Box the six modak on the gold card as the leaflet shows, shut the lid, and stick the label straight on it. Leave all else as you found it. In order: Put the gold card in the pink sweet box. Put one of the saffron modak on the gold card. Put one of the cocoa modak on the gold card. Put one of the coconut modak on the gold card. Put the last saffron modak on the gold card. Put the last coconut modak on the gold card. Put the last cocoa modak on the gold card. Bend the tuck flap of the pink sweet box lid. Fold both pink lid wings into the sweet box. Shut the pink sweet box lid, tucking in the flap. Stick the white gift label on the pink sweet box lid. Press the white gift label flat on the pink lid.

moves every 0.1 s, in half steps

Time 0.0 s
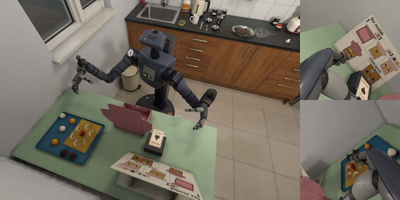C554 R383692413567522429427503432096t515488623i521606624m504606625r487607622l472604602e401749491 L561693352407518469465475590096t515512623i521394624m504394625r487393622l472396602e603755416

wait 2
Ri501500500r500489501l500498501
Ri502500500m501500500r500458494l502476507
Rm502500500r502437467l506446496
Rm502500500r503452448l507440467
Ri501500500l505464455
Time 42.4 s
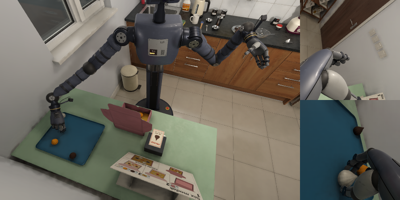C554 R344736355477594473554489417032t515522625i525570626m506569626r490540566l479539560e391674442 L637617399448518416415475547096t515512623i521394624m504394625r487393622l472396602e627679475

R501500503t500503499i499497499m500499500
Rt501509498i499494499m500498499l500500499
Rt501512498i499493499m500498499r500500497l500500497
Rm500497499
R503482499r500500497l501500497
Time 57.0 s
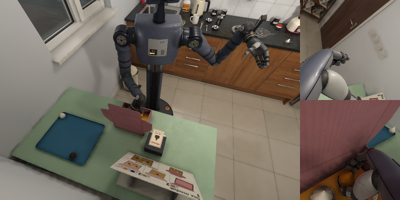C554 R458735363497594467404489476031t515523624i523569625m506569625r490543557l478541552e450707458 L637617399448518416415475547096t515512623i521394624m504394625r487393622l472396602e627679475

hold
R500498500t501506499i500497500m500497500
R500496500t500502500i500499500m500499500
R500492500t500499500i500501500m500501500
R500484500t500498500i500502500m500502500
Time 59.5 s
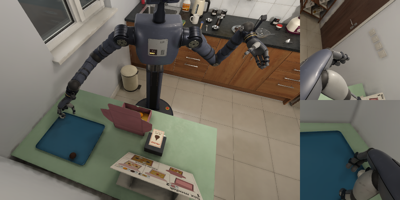C554 R353721376507595471410493457047t515516624i524577626m506577626r490540566l479539560e392677480 L637617399448518416415475547096t515512623i521394624m504394625r487393622l472396602e627679475

R407484543493492506500e475456533
R434486532495494507500
R466494518
R489500504
hold
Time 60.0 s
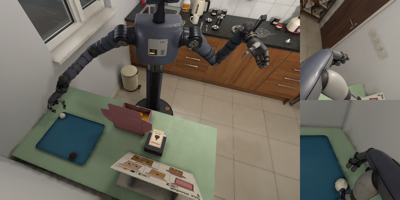C554 R338718383505595468413488452047t515516624i524577626m506577626r490540566l479539560e388670485 L637617399448518416415475547096t515512623i521394624m504394625r487393622l472396602e627679475

hold
hold
R499500502
R494514498
R485538494498500499500
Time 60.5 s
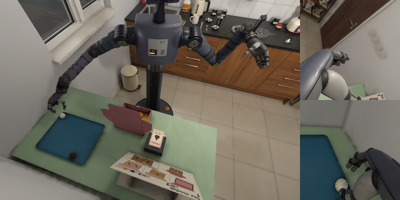C554 R337720383505595468413488453047t515516624i524577626m506577626r490540566l479539560e389671484 L637617400448518416415475547096t515512623i521394624m504394625r487393622l472396602e627679475

R483556493
R487560494
R493554497
R498548499
R502534501
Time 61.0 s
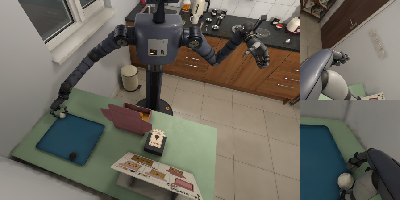C554 R334735382506594467413489453047t515516624i524577626m506577626r490540566l479539560e391675479 L637617399448518416415475547096t515512623i521394624m504394625r487393622l472396602e627679475

R502516501
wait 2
Rt500504500i500496500m500495500
Rt500505500i500495500m500494500
Rt500505500i500495500m500494500
Rt500504500i500495500m500494499
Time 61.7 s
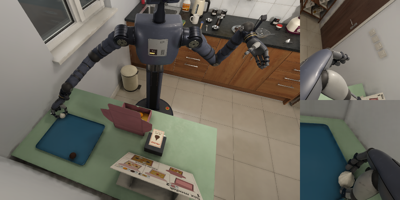C554 R334735382505594467413488453038t515520624i524573626m506573626r490540566l479539560e391676478 L637617399448518416415475547096t515512623i521394624m504394625r487393622l472396602e627679475

Rt500504500i500495500m500494499
Rt500504500i500495500m500494500
Rt500499500i500497500m500501500
Rt500504499i500498499m500499499r500500499l500500499
R501496498500498500500t500508498i499497499m500497498r500500497l501500497
R507466499501496498500t500507499i500498499m500497499
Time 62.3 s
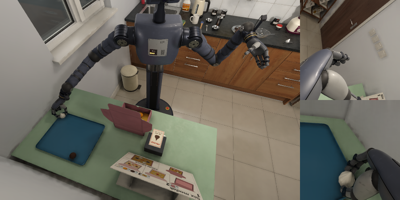C554 R335735382505594467413488452032t515522624i524568625m506569625r490540565l479539558e391676478 L637617399448518416415475547096t515512623i521394624m504394625r487393622l472396602e627679475

R519434495504494495500t500505500r500500497l501500497
R558430488512482488500r500500497
R598446481518468478500t501506499i499497500l500501498e459436504
R616460478522460475500t501508499i499496500m500496500r500501498l500501498
R622466479522458475500t501508498m500495499r500501498
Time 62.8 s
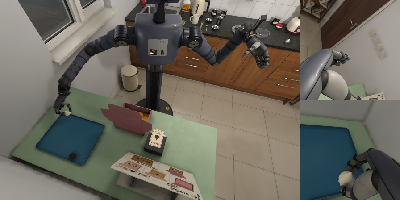C554 R353721379523595481424506435031t515522625i524568626m506569625r490540561l479540555e383663481 L637617400448518416415475547096t515512623i521394624m504394625r487393622l472396602e627679475

R624470486519456476500i500495499r500501498l500501498
R625472493513454480500r500501498
R627474503505450483500
R628476512500448485500
R627478518497448488500e499496506
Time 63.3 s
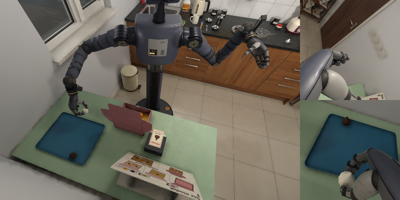C554 R388714379541591505460523411031t515522624i524567626m507569625r490541558l478541553e380658478 L637617399448518416415475547096t515512623i521394624m504394625r487393622l472396602e627679475

R626480522492446488500e501498507
R627482524488444488500
R628484527484444491500
R628488527483444493500
R629490523483444495500
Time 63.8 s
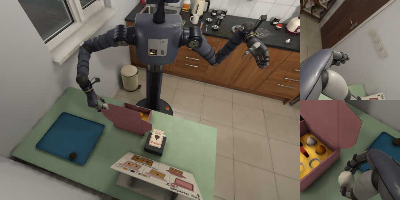C554 R422709386542589517511514402031t515522624i524567626m507569625r490541558l478541553e381660479 L637617399448518416415475547096t515512623i521394624m504394625r487393622l472396602e627679475

R630498517480446496500
R630504513477446497500
R628514506474446500500
R623522499471450501500
R603522494473460501500
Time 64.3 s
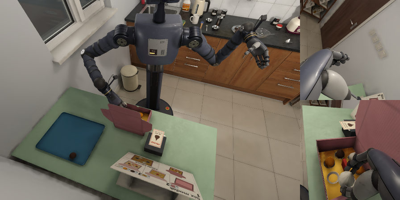C554 R455712389533593518556495418031t515522624i524567626m507569625r490541558l478541553e384669469 L637617399449518416415475547096t515512623i521394624m504394625r487393622l472396602e627679475

R577518494480470502500
R543510497489484500500
hold
R500500500498500499500
hold
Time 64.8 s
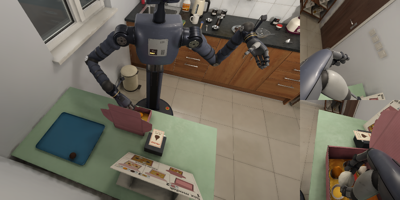C554 R465714388530594513567489427031t515522624i524567626m507569625r490541558l478541553e389676464 L637617399448518416415475547096t515512623i521394624m504394625r487393622l472396602e627679475

R500504500
R501532498
R502564496
R502578496
R501576498
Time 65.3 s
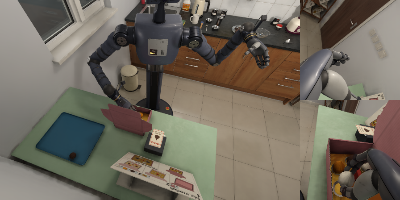C554 R466725388530594513567489427031t515522624i524567626m507569625r490541558l478541553e392679465 L637617399448518416415475547096t515512623i521394624m504394625r487393622l472396602e627679475

R500562500e522524510
R499544502
R498522499
R500506500
hold
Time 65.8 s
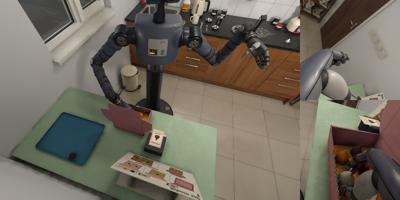C554 R466735388530594513567488427031t515522624i524567626m507568625r490541558l478541553e396683466 L637617399448518416415475547096t515512623i521394624m504394625r487393622l472396602e627679475

hold
R500498500t501506499i499497499m500497499r500501499
R500496500t500502500i500499500m500499500r500500499
R500492500t500499500i500501500m500501500r500499500
R498484499t500498500i500502500m500502500r500500501
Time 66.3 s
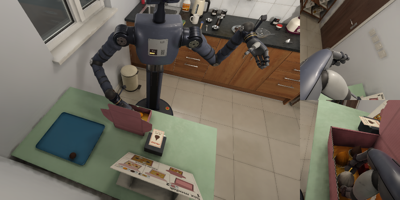C554 R466734388530594513567488427033t515521624i524568626m507569625r490541558l478541553e395683467 L637617399448518416415475547096t515512623i521394624m504394625r487393622l472396602e627679475

R498458499t500497500i500504500m500504500
R496430500t500495500i500508500m500507500r500500501l500500501
R466418503502498494500i500508500m500507500r500500503l500500503
R433420504503496488500r500500504e451436512
R402440505505494485500l501498505e457436525
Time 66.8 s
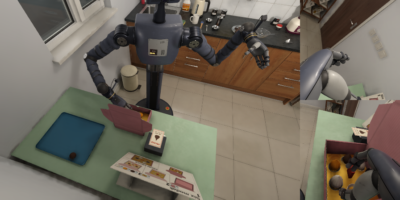C554 R456716388535593514568486428047t515516624i524578626m507578625r490541562l478541556e387673467 L637617399448518416415475547096t515512623i521394624m504394625r487393622l472396602e627679475

R383462504506494481500r500500502l501498503e470452528
R375474502506494481500r500500502l500499503
R374478498506494481500
R375484487506498485500r500500502l500500501
R377490473503504493500r500499501
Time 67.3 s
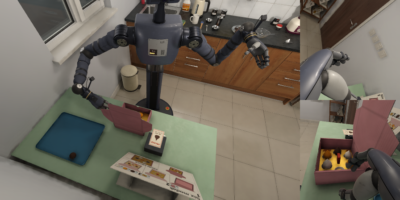C554 R424709387548586520567479429047t515515624i524578626m507578625r490541565l478539559e382665471 L637617399448518416415475547096t515512623i521394624m504394625r487393622l472396602e627679475

R386500451501512503500r500499501
R401508431499518513500r500499501
R425518413497526523500
R443526399493532532500
R457532392491536535500
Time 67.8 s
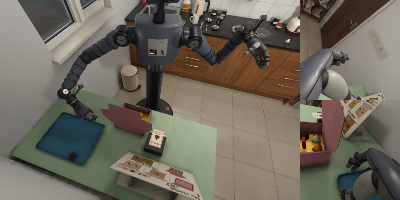C554 R402713365535593508554487417047t515515624i524578626m507578625r490540566l479539559e382665459 L637617399448518416415475547096t515512623i521394624m504394625r487393622l472396602e627679475

R463530388492538538500
R464528386492540538500
R461524385490542537500
R455516387489544536500
R453508388489546535500
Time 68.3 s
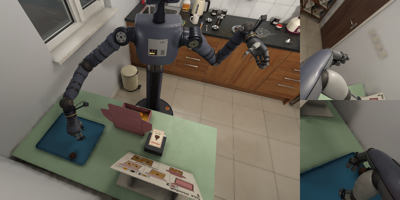C554 R390719335504600494522494403047t515515624i524578626m507578625r490540566l479539559e387668442 L637617399448518416415475547096t515512623i521394624m504394625r487393622l472396602e627679475

R447502390489548530500
R447496396489546526500
R454494415490538522500
R469494436495528517500
R484498467497516512500
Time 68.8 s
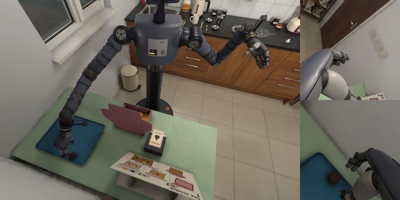C554 R378718313483598491490489401047t515515624i524578626m507578625r490540566l479539559e398669421 L637617399448518416415475547096t515512623i521394624m504394625r487393622l472396602e627679475

R494498489
hold
R500500500
hold
hold
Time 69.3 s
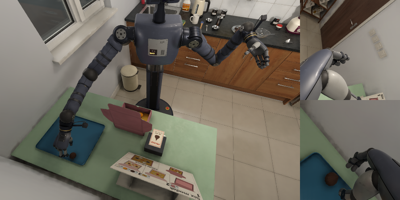C554 R377718313481598490490488401047t515515624i524578626m507578625r490540566l479539559e399669420 L637617399448518416415475547096t515512623i521394624m504394625r487393622l472396602e627679475

R503502499
R503502499
hold
hold
R497524488
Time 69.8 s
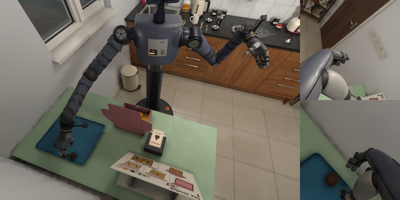C554 R377719312481598490490488401047t515515624i524578626m507578625r490540566l479539559e399669420 L637617399448518416415475547096t515512623i521394624m504394625r487393622l472396602e627679475

R496548479
R499560482
R498556488
R497550497498500499500
R498540499
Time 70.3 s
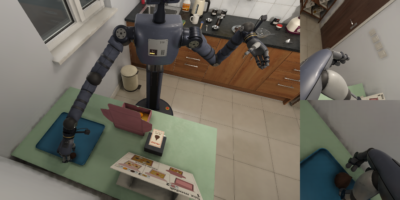C554 R377733309482598490490488401047t515515624i524578626m507578625r490540566l479539559e407670412 L637617399448518416415475547096t515512623i521394624m504394625r487393622l472396602e627679475

R499524502
hold
R500502500
hold
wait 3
R500498500
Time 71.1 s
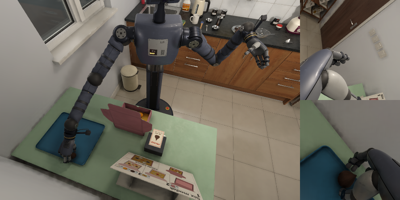C554 R377736309482598490490488401047t515515624i524578626m507578625r490540566l479539559e409670411 L637617399448518416415475547096t515512623i521394624m504394625r487393622l472396602e627679475

hold
R499498502
hold
hold
hold
Rt500505500i500494500m500495500
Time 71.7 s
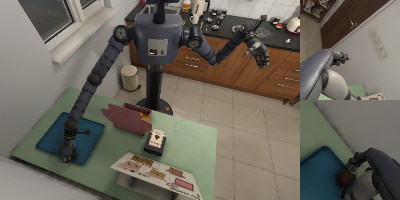C554 R377735309482598490490488401047t515516624i524578626m507578625r490540566l479539559e408670411 L637617399448518416415475547096t515512623i521394624m504394625r487393622l472396602e627679475

hold
Rt499505500i500494500m500495500
Rt499504500i500494500m500495500
Rt500504500i500494500m500495500
Rt500504500i500494500m500495500
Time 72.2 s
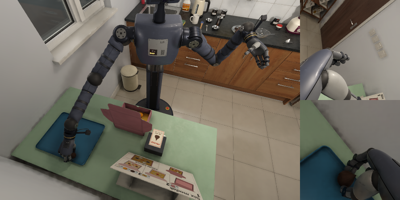C554 R377735309482598490490488401032t515521625i524569626m507569625r490540566l479539559e408670411 L637617399448518416415475547096t515512623i521394624m504394625r487393622l472396602e627679475

Rt500499500i499499500m500495500
Rt500503499i499497499m500499499
Rt501508499i499495499m500498499r500500499l500500499
Rt501511498r500500497l501500497
R501482503
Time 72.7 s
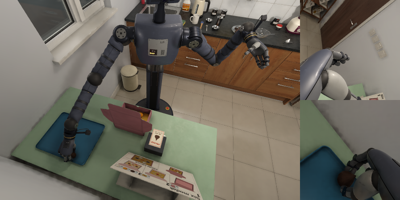C554 R377735309482598490490488401031t515522624i524568626m507568625r490540564l479539557e408670411 L637617399448518416415475547096t515512623i521394624m504394625r487393622l472396602e627679475

R505446509i499494498m499497499r500500497l501500497
R512428527500504496500t501508499r500500497
R525434557500508491500l500500498
R537444579501510487500m500497499r500500497l500501498e440508592
R544448595502512486500e443498597
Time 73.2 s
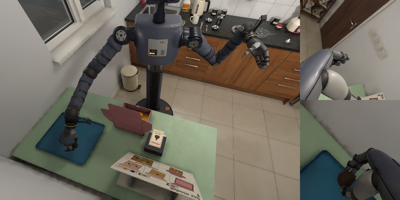C554 R383719322487599490483488402030t514522625i524567625m506567625r491540560l479540554e396673428 L637617399448518416415475547096t515512623i521394624m504394625r487393622l472396602e627679475

R549452604504514486500e447490597
R550458611508512491500i500495499r499501499l500501499
R548464615514510497500
R543470617521508507500
R540478620527504514500t501509498r500501499l500500499
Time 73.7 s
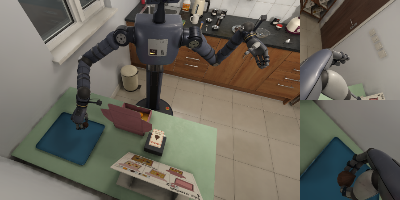C554 R395709353487599502473498404030t514522625i524567626m506567625r490541558l478541553e384667451 L637617399448518416415475547096t515512623i521394624m504394625r487393622l472396602e627679475

R539486622531502520500
R541490620534500523500
R553494614532500522500
R568500604525500522500
R593508577513500515500
